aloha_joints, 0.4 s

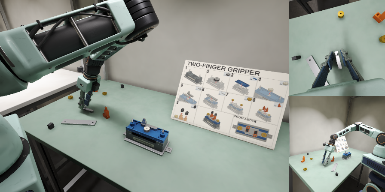R joints 11 71 65 109 -64 40 -32, 360 377 39, -16 37 -92, 92 40 0, 29. Torso joints 429. Base. Camera 123 -346 460, 60 65 -47, 74 -67 1
[0.196, 1.237, 1.139, 1.903, -1.120, 0.701, -0.554, 0.21, 0.429, 0.000, 0.000, 0.000]

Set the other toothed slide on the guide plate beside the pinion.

[0.192, 1.240, 1.134, 1.901, -1.124, 0.696, -0.552, 0.00, 0.429, 0.000, 0.000, 0.000]
